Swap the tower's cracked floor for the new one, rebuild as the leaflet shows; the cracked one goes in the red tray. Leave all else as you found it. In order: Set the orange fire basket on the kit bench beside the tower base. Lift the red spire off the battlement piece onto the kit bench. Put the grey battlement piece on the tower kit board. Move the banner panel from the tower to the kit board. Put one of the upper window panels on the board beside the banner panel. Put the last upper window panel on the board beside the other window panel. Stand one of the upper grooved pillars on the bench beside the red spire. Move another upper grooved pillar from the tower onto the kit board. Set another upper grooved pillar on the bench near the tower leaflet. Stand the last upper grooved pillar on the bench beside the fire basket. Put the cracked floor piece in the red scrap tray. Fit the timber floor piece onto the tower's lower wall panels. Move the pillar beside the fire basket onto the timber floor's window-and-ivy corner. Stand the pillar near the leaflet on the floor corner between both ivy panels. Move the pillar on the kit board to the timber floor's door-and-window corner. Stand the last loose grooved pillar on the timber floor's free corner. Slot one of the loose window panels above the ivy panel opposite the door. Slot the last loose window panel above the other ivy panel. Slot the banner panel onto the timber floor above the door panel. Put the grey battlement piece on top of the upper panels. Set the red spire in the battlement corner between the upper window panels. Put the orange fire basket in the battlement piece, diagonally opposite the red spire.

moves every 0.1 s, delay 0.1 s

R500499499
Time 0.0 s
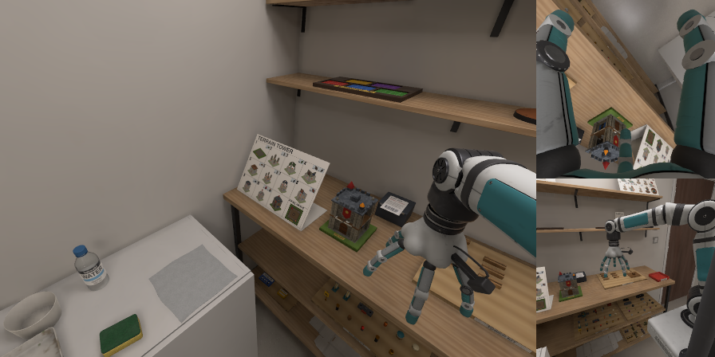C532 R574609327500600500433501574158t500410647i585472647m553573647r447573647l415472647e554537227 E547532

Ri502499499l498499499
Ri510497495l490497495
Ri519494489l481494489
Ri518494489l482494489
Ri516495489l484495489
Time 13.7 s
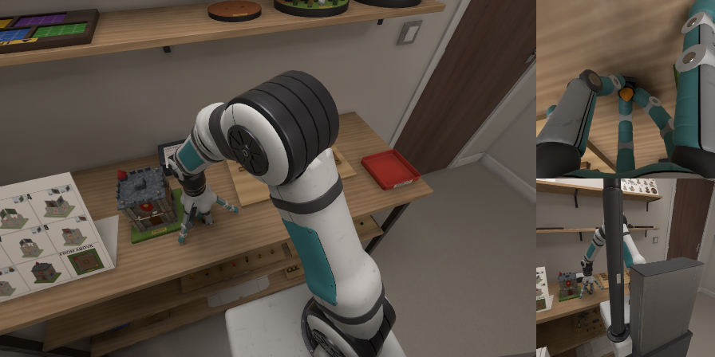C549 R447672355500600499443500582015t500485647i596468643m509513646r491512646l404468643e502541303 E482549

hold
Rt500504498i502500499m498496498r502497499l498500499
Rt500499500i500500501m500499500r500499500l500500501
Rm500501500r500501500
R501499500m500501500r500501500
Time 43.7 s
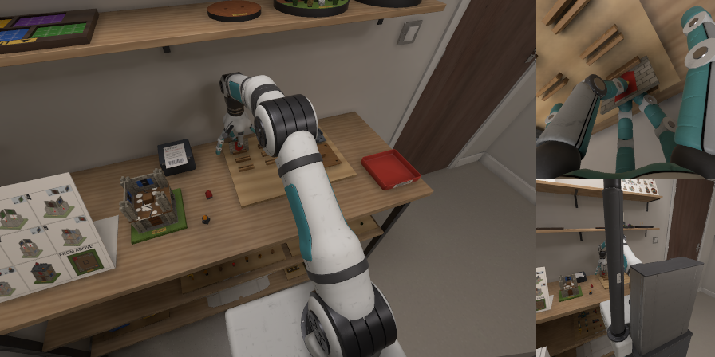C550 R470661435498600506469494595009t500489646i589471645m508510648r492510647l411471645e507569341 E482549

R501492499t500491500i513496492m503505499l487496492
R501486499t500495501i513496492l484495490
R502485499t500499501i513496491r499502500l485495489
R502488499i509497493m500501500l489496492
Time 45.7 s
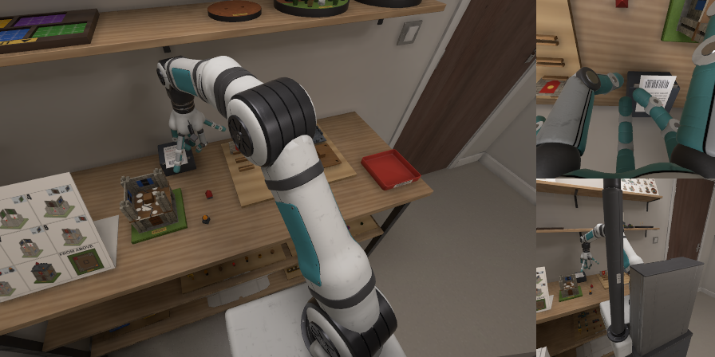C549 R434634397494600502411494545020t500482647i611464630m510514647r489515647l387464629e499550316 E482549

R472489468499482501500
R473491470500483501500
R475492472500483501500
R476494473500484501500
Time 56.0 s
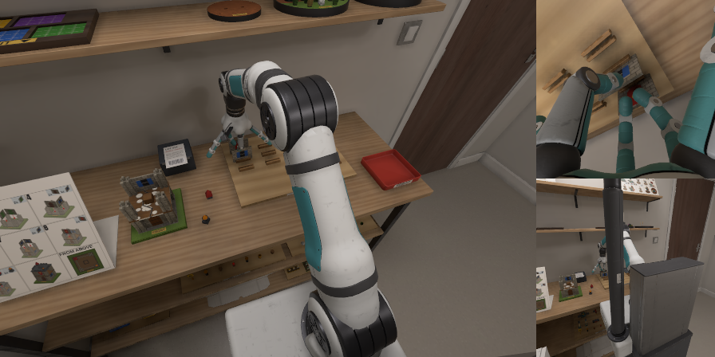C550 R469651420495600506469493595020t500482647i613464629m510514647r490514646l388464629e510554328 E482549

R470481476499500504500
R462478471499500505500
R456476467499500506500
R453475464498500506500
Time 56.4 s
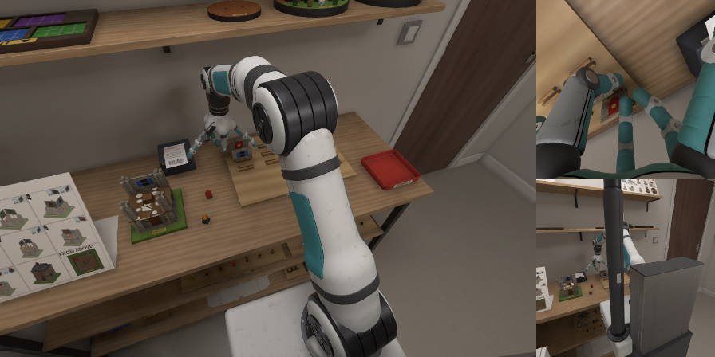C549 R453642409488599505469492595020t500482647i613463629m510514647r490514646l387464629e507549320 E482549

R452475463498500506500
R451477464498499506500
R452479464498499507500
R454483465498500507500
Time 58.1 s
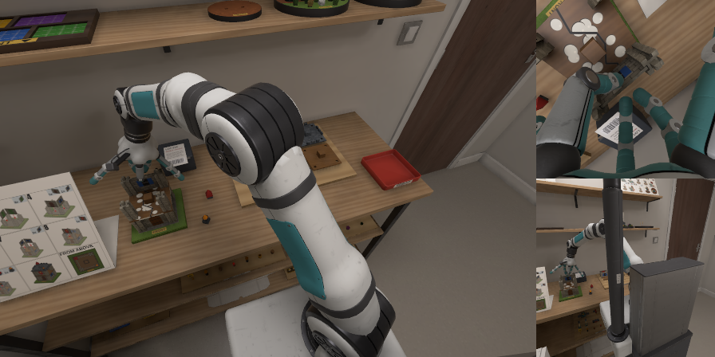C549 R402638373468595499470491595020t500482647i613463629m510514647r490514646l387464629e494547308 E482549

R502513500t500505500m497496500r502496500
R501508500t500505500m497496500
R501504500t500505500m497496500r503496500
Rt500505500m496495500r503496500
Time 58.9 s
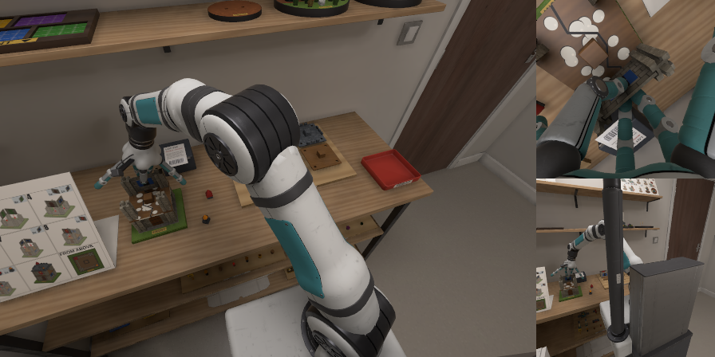C549 R402643374467595499470491595005t500491648i613463629m506508649r493509648l387464629e494548309 E482549

Rt500506496i499500501m495494495r504496496l501500501
Rt500511494i495501504m493491493r506494493l505501504
Rt500514492i494502505m491489492r508492490l506502505
Rt500513493i494502505m491489492r508492492l506502505
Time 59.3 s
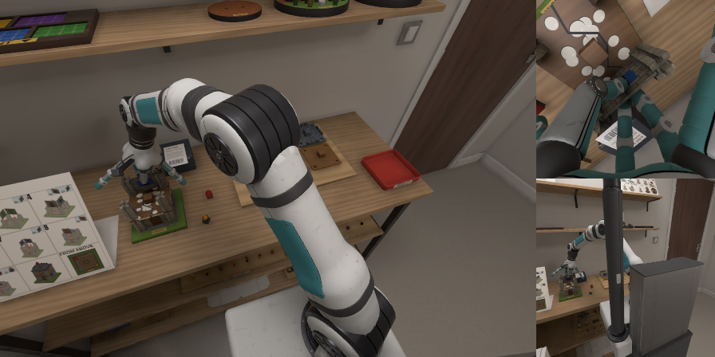C549 R402643374467595499470491595002t500491647i610464631m506507649r493507648l390464631e494548309 E482549

R501497499i494502505l506502505
R501489500i494502505l506502505
R502480500t500511494i494502504l506502504
R502473499i494502504l506502504
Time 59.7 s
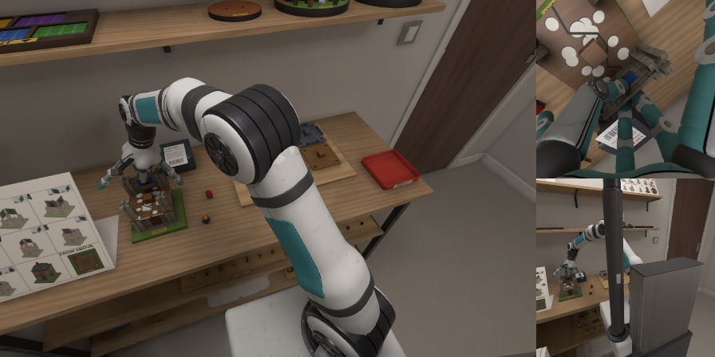C549 R402640374467595499470491595002t500492647i603466637m505507649r493507647l397467637e495548309 E482549

R501470499i494502504m492488492l506502504
R501472499i493502504l507502504
R501478499i493502504l507502504
R501484500i493502504
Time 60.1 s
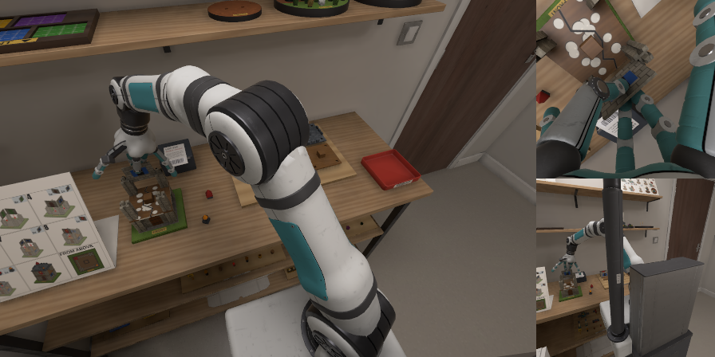C549 R402629373467595499470491595002t500492647i596469642m506507649r494507647l404469642e496546307 E482549

R501489500i494502503l505502502
R501492501
R501494504
R501496507
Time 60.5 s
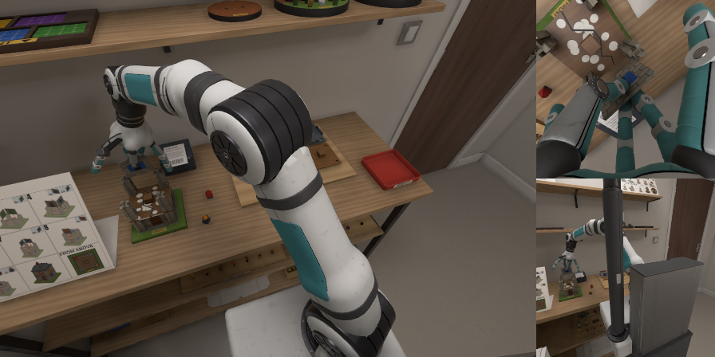C549 R402625375467595499470491595002t500492647i589471645m506507649r494507647l410471645e496546307 E482549

R502497510
R507499515
R513502519
R519505520501500501500
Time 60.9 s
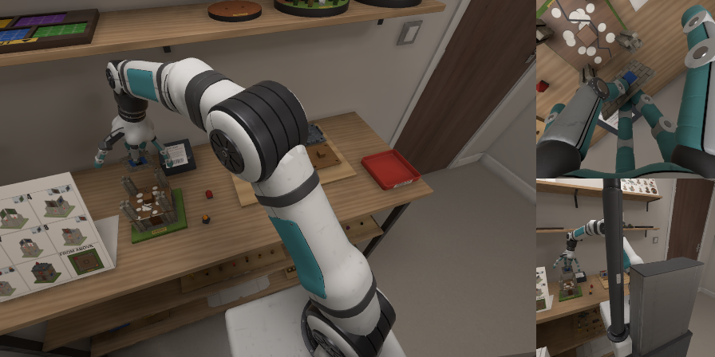C549 R404625380468595499470491595002t500492647i589471645m506507649r494507647l411471645e496548310 E482549

R525508520
R532510519
R538513519m491487491r507492494
R546517520
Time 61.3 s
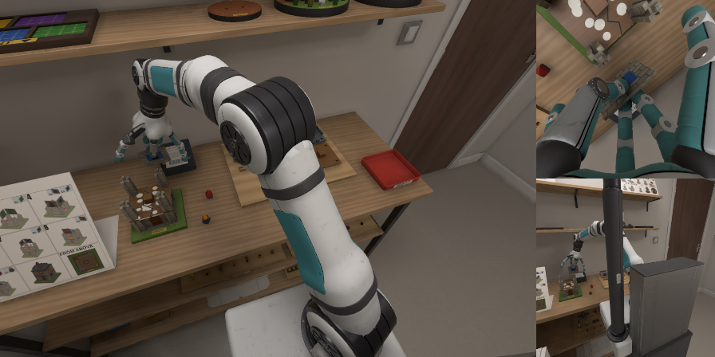C549 R415629388467594499470490595002t500492647i589471645m506507649r494507647l411471645e501547313 E482549

R552519521
R555520521
R555520520
R557521520500501499500
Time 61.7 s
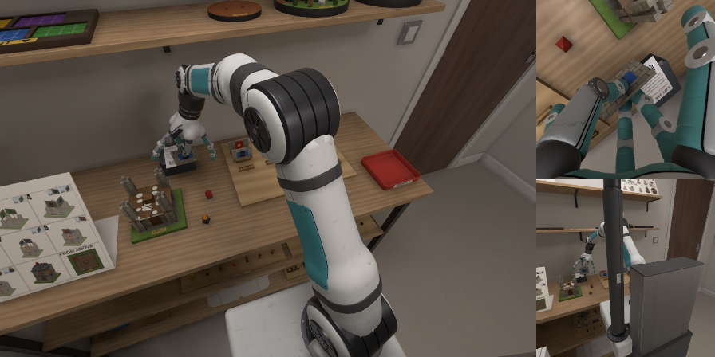C549 R437638398466594499470490595002t500492647i589471645m506507649r494507647l411471645e509545316 E482549

R559522520
R558522520
R556521519
R550519516
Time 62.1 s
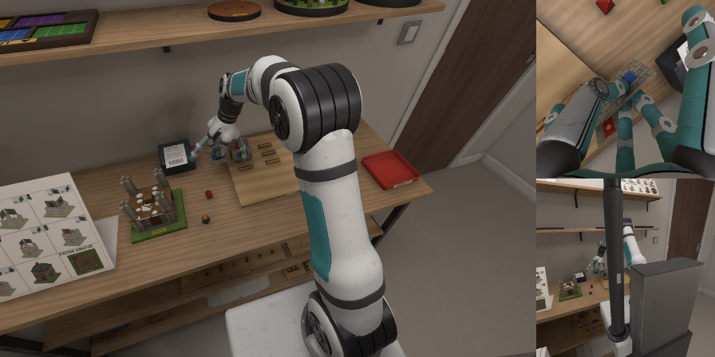C549 R464649407467594499471490595002t500492647i589471645m506507649r494507647l411471645e516546321 E482549

R543517514500501499500
R531514510
R520511506
R510506502
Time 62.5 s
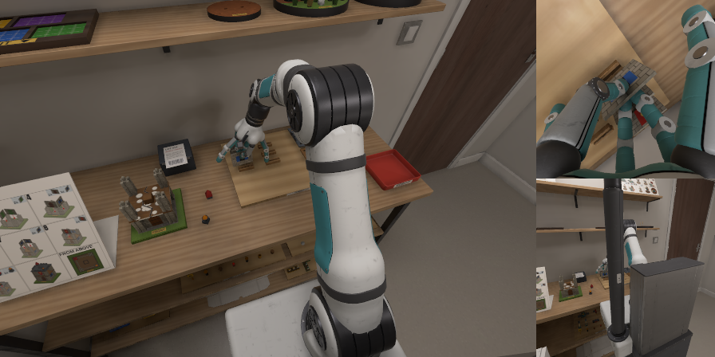C550 R478655412467595499471491595002t500492647i589471645m506507649r494507647l411471645e520548325 E482549

R504502501
hold
hold
R500499499500500501500
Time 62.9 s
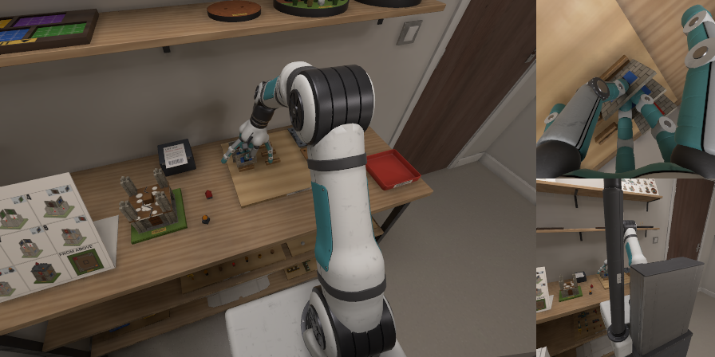C549 R479656412468595499471491595002t500492647i589471645m506507649r494507647l411471645e521549325 E482549

R499500499498501502500
R499502499496502503500m490486490r508493494
R499503500
R500504500
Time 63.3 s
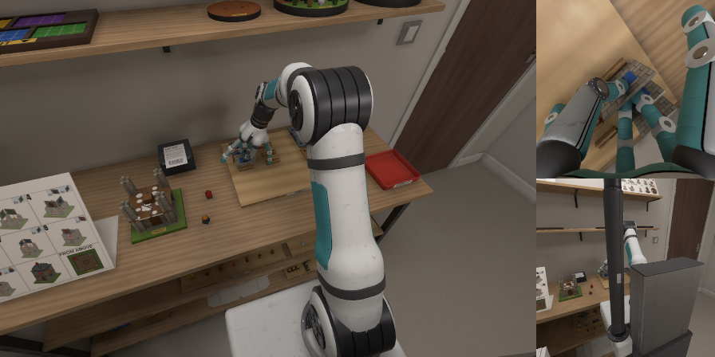C550 R478658412465594497473493596002t500492647i589471645m506507649r494508647l411471645e521550327 E482549

R501505499r507491493
R501505499
R501505499
R501505499
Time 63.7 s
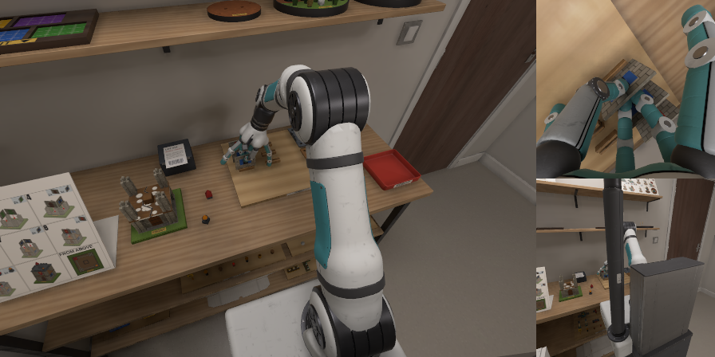C549 R478660412465594496473494596002t500492647i589471645m505506648r493507647l411471645e520551328 E482549

R501505499
hold
hold
hold
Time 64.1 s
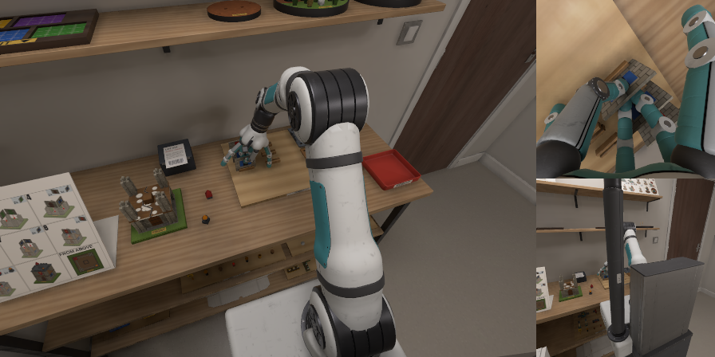C549 R478661412465594497473493596002t500492647i589471645m505506648r493507647l411471645e520551328 E482549

Rt500506496m494491494r505495496
Rt500501499m499498499r501499499
R501499500t500499500m500501499r500501500
Rm500501499r499501500
Rt500499500m500501499
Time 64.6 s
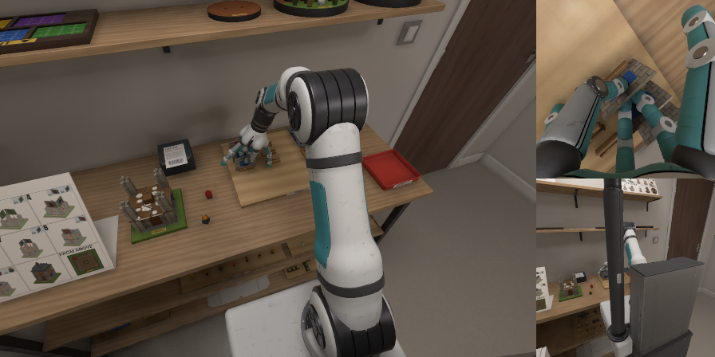C549 R478661412465594497473494596005t500490647i589471645m506508648r492509647l411471645e520551328 E482549

Rm501501500r499501500
Rt500496499i502500499m502503499r498503499l498499499
R501498499t500492499i511496494m504506499r497506499l489496494
R501492499i516495491l484495491
R501486499t500496500i516495490r499503500
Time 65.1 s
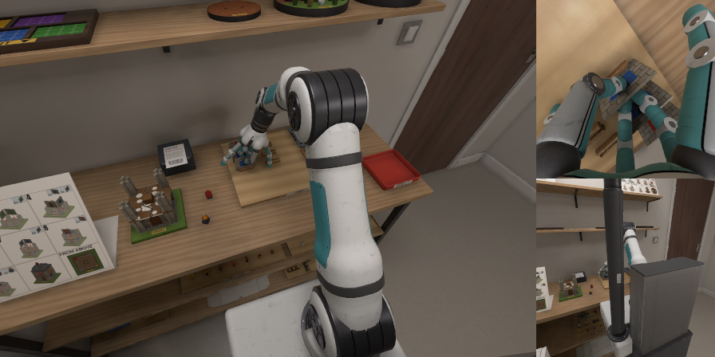C550 R478660412465594496473494596017t500483646i598468641m509512647r490513646l402468640e520551328 E482549

R501485499i512496491l489496492
R501487499i509497493l491497493
R500490499m500500499
R499492498i504499496l495498496
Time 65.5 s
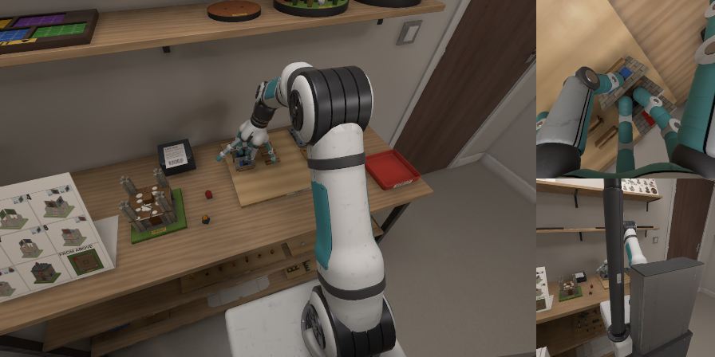C549 R478655412465594497473493596020t500482646i610464632m511514647r490514646l390464632e521549326 E482549

R497493496501498500500
R494493493502496500500t500498500m501502500r499502500
R489492489504494499500t500495500m503505500r497505500l499500499
R484490485505492499500t500492500m505507500r495507500
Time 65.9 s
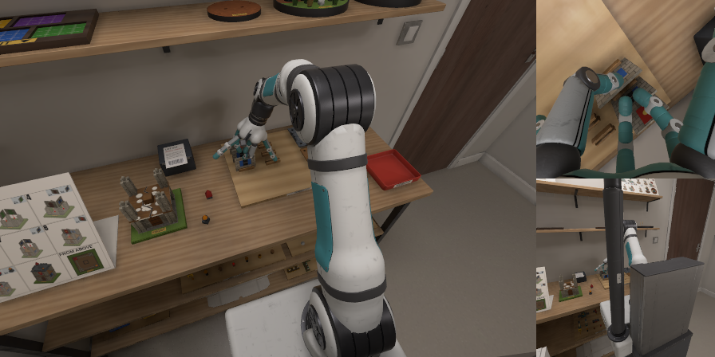C550 R476653410465594497470492595021t500481646i612464629m511515646r489515646l389464631e520547323 E482549

R477487479507488498500t500492500m505507500r495507500
R470486474509484497500
R463483467511480496500
R458481462513476496500
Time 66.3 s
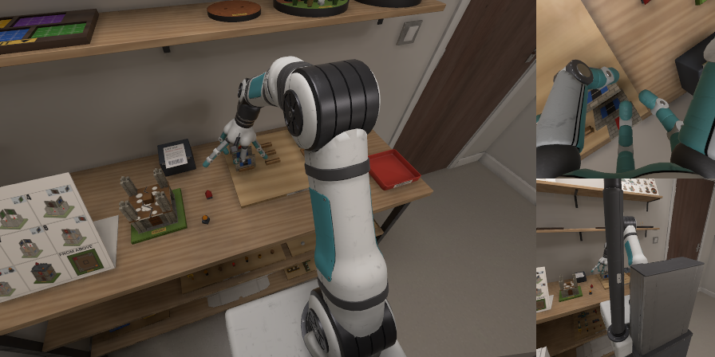C549 R464648401469595502451482585038t500473646i612464629m516522646r484522646l389464631e516541313 E482549

R454479459514474495500
R453479458513473494500
R452479458513473493500
R452480458512473493500
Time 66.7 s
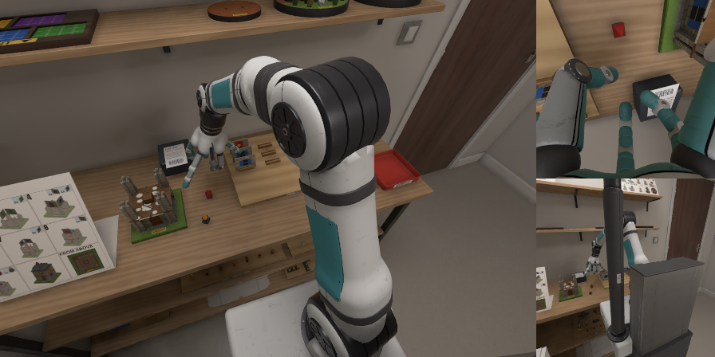C549 R444639384475596510421474555039t500472647i613464629m516522646r484522646l389464631e513537300 E482549

R452480458512473492500
R452481458512473492500
R453484458511473491500
R455487460510473490500
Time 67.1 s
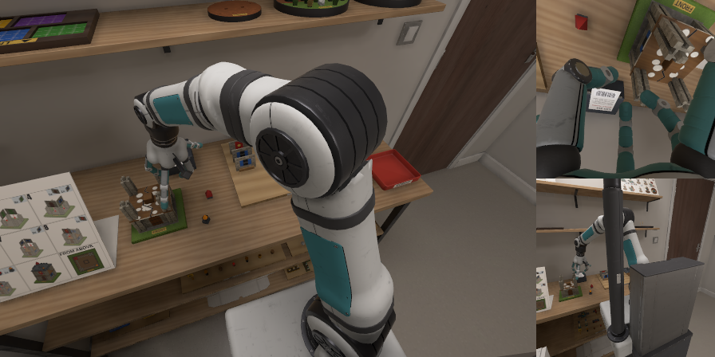C549 R420630365482596520402480509039t500472647i613464629m516522646r484522646l389464631e507536293 E482549

R457491463509475490500
R461496466508477491500
R468502471506482493500
R475506478505486495500
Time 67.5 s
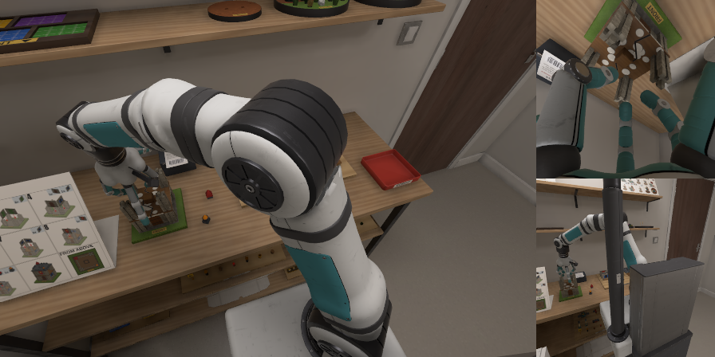C549 R405628352488596526403494476039t500472647i613464629m516522646r484522646l389464631e498539290 E482549

R484510486503491497500
R492512491501495498500
R497507496
hold
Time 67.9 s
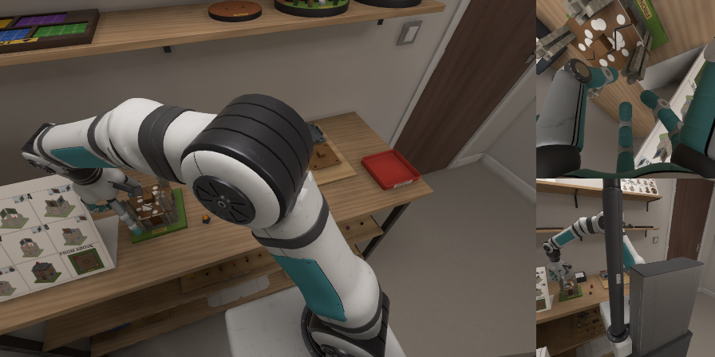C549 R398633346489595529406500465039t500472647i613464629m516522646r484522646l389464631e494541290 E482549

hold
hold
hold
R502507499
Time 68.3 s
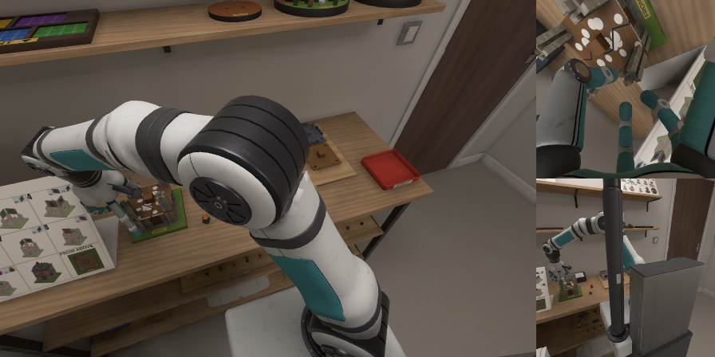C549 R398633346489595529406500465039t500472647i613464629m516522646r484522646l389464631e494541290 E482549

R502515499501499500500
R502518499
R501516499t500502500m499499500r501499500
R501512499t500505500m497497500r503496500
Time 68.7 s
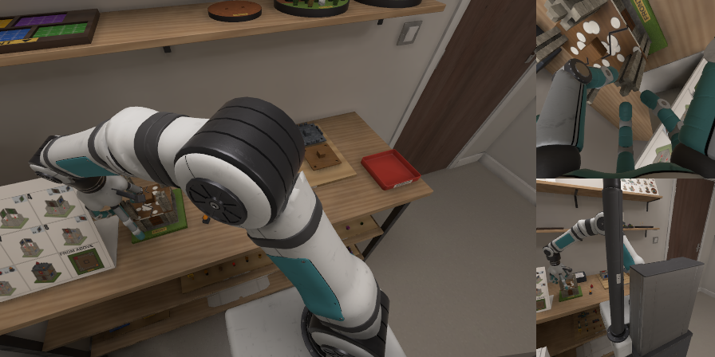C549 R398639346489595529407500464039t500472647i613464629m516522646r484522646l389464631e492542290 E482549

R501507500
Rt500505500m498496500r503496500
Rt500505500m498496500r503496500
Rt500505500m498496500r503496500
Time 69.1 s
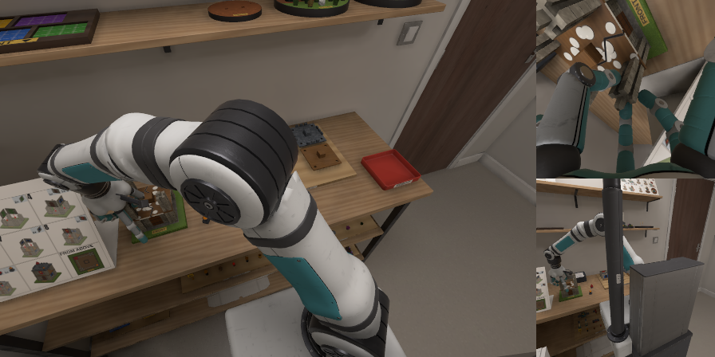C549 R398643346489595529407500464029t500478647i613464629m514519646r487518646l389464631e491542291 E482549

Rt500505500m497496500r503496500
Rt500501499m499499499r501499499
Rt500505497i499500501m497497498r503496497l500500499
Rt500509494i497501503m496494495r505493495l503501502
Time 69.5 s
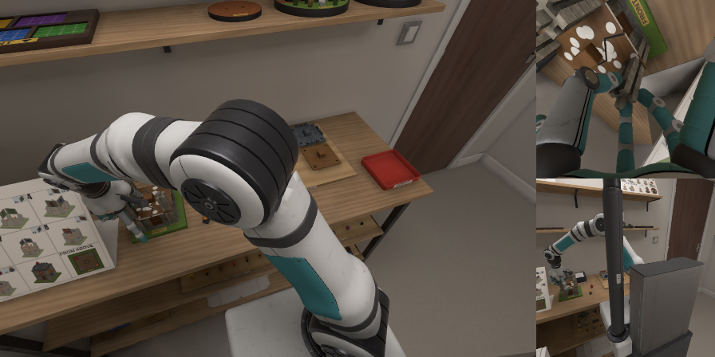C549 R398642346489595529407500464026t500480647i613464629m513517647r488517647l389464631e491542291 E482549

Rt500512494i494502505m495493496r505491495l506502505
R502498499i494502505l506502505
R502492499t500510495i494502505l504501503
R502485499i494502505l502501502
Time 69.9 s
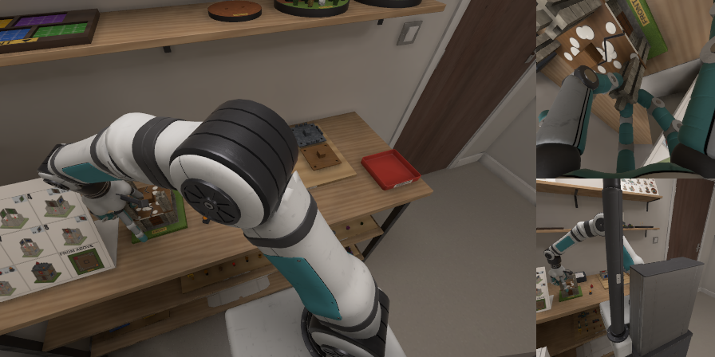C549 R398642346489595529407500464023t500482646i607465634m511517646r489516646l398467638e492542291 E482549

R504479500i494502504m497493497
R508474502i494502504r504491496
R518467505i494502504l501500500
R529463508i493502504m497493496
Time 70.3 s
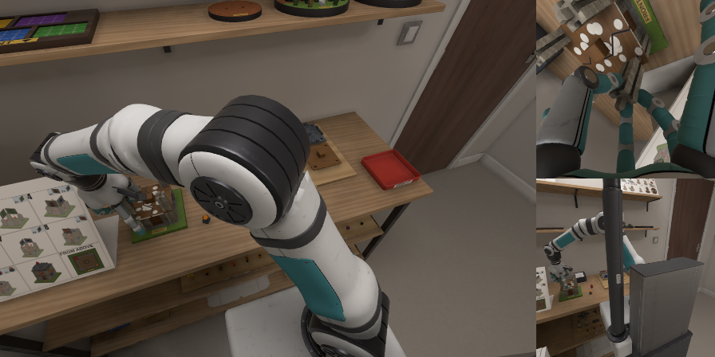C549 R401633347489595529407500464023t500481646i600467639m511516646r489516646l400468640e498539289 E482549

R537464512i493502504l502500501
R540471514i493502504r503491495l505501503
R540482514
R538493514500501500500i496502502m497493497
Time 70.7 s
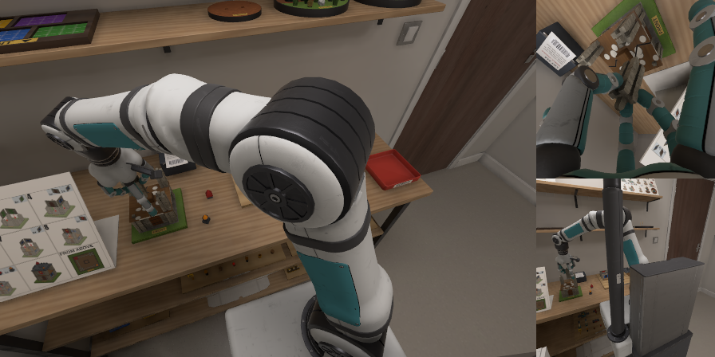C549 R416619352488595529407500464023t500481646i593470643m511516645r489516646l403468641e511533286 E482549

R539505515
R542515517
R545528519
R546539520500501499500
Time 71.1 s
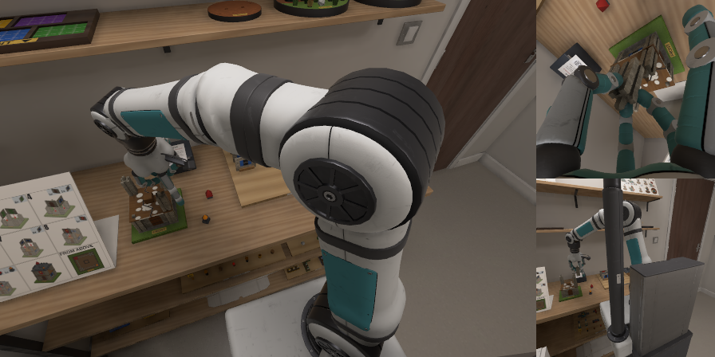C549 R433623360488595529406499465023t500481646i589471645m511516646r489516646l405469643e519531284 E482549

R545546520
R543548520
R539547518501501500500
R533544515
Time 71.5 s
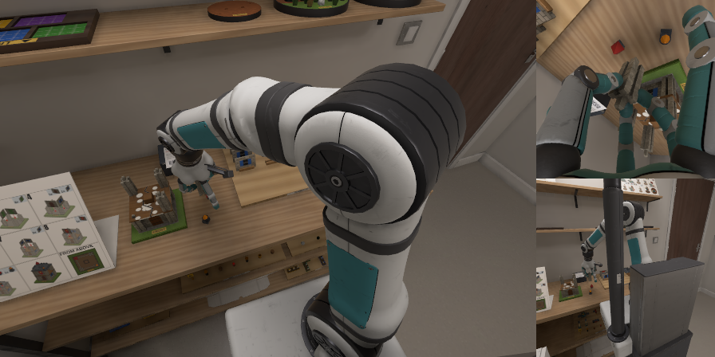C549 R451644368489595529406500466023t500481646i589471645m511516646r489516646l406469643e519532288 E482549

R525536511
R517529507m498492497r502491496l501501500
R509522503
R504516501l502501501
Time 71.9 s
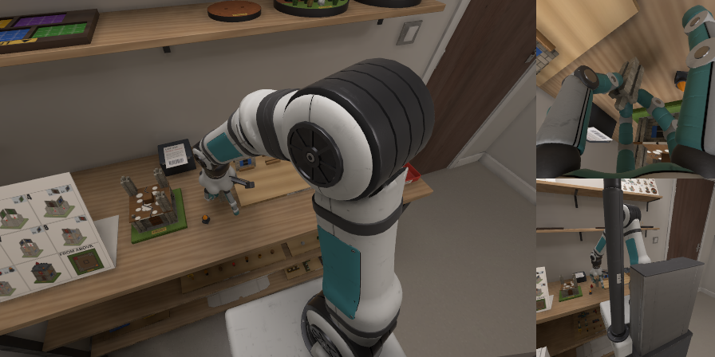C549 R461659372490595529406500466023t500481646i589471645m512516646r489516646l407469643e516534294 E482549

R502511499l503501501
R501507499
R501503499
Rl502500501
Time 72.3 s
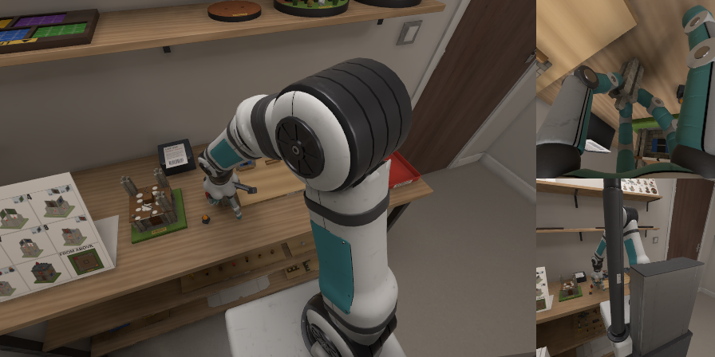C549 R461664373490595530406500466023t500481646i589471645m511516646r489516646l410471644e514535296 E482549

hold
hold
Rt500505497m499496498r501495498l500501500
R501498500t500499500m500499500r500499500l499500499
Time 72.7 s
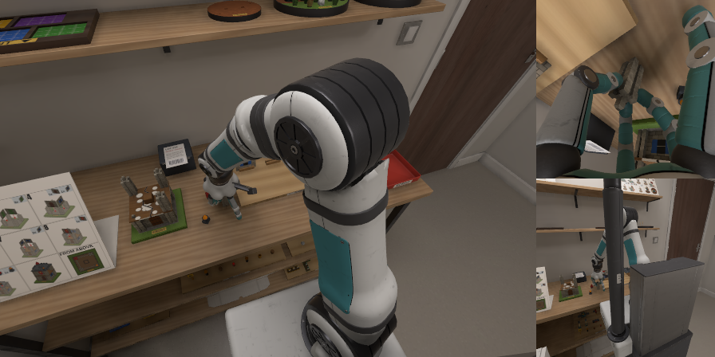C549 R461664373490595530406500466023t500481646i589471645m511516646r489516646l411471645e514535296 E482549

Rm500501500r500501500
Rm501501500r499501500
Rt500500499m501501500r499501500
Rt500499500i502499499m501501500r499501500l498499499
